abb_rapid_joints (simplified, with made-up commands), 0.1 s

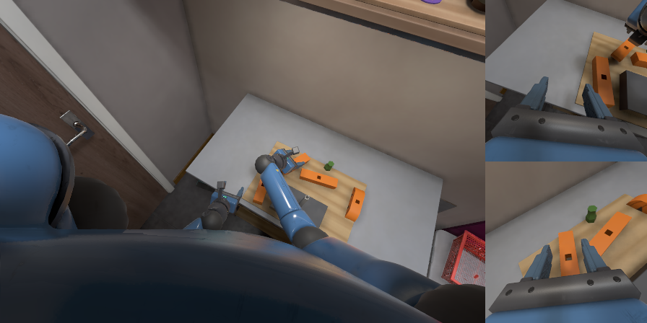R joints -34 15 63 -57 -73 -87, 570 -101 101, 59 -57 -57, -69 -72 0, 57. L joints -32 -34 110 139 34 53, 363 134 100, 79 -6 -61, -8 -100 0, 67. Torso joints 769. Base. Camera 91 17 914, 44 12 -89, 26 -96 0
T_ROB_R: MoveAbsJ [-33.9,14.9,63.0,-56.7,-73.2,-86.9], v10, fine, tool0;
T_ROB_R: g_MoveTo 57.0;
T_ROB_L: MoveAbsJ [-32.2,-33.9,109.7,139.2,34.1,53.3], v10, fine, tool0;
T_ROB_L: g_MoveTo 67.0;
Set_torso [768.7];
Set_base [0.0,0.0,0.0];

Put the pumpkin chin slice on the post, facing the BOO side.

T_ROB_R: MoveAbsJ [-33.9,14.6,64.3,-56.5,-73.7,-87.7], v150, fine, tool0;
T_ROB_L: MoveAbsJ [-32.3,-34.2,110.5,139.7,34.6,52.7], v150, fine, tool0;
Set_torso [751.5];
Set_base [0.0,-0.1,0.0];
